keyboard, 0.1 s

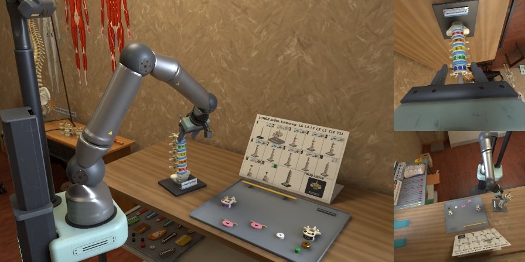R -45 514 1386, -36 79 50, -82 0 -58, 57. Base. Camera 754, 0 33 94, 100 1 0

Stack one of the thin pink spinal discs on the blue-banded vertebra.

> d10 f3 s15 k1 e3 l1
